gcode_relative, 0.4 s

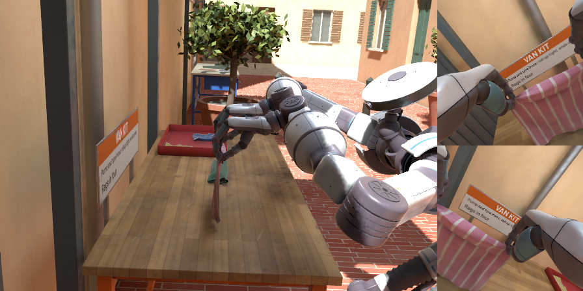R 728 -95 1086, 48 -3 -88, 88 -5 48, 0, tips 22 53 150, 30 69 153, 6 69 152. L 730 137 1089, 47 1 -88, -88 0 -47, 0, tips 22 -50 152, 31 -70 155, 6 -67 154. Base. Camera 749 1429 1459, 0 -97 -26, -100 -1 4

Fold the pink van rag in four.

T1 G91 G1 X-3.1 Y0.4 Z-3.6 A0.0 B-0.1 C-1.4 S0.5
T2 G91 G1 X-2.5 Y0.3 Z-4.2 A-0.2 B-0.7 C0.0 S0.0
